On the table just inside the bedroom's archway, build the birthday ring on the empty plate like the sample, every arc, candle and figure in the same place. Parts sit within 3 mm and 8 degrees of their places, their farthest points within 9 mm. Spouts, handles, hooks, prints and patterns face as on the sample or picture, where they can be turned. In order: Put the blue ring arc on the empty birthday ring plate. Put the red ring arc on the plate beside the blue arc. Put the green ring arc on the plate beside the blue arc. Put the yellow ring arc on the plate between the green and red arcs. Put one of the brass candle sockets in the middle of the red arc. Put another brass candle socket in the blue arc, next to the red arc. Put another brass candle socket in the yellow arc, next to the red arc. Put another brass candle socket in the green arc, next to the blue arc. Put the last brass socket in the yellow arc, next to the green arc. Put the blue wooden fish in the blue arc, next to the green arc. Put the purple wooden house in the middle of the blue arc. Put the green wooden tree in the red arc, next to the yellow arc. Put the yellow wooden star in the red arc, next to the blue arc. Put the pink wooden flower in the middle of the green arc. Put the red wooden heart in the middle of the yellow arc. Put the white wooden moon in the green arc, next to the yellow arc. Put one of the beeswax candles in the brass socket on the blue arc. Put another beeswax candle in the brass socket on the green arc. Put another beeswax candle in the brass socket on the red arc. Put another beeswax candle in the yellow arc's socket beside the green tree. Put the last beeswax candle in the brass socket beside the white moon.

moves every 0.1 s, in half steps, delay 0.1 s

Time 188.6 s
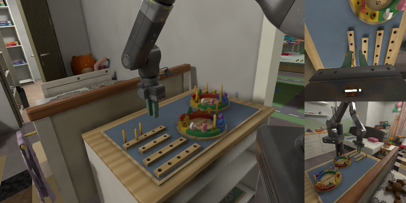C523 R490582411501600500565500424020e516447366

R444512506
R460512504
R480510503
R496508500
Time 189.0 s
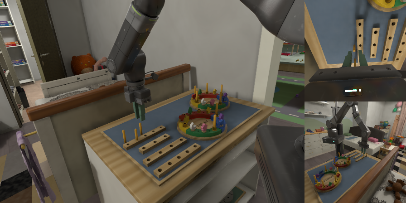C523 R480585412501600500565500424020e511452366

R503504499
R503504499
hold
hold
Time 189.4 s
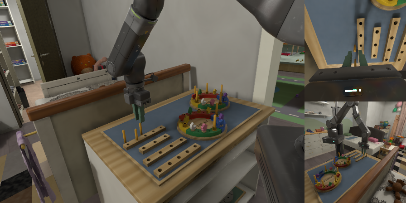C523 R480587412500600500565500424020e511453366

hold
R500514500
R499528502500498500500
R500538500
R500536500
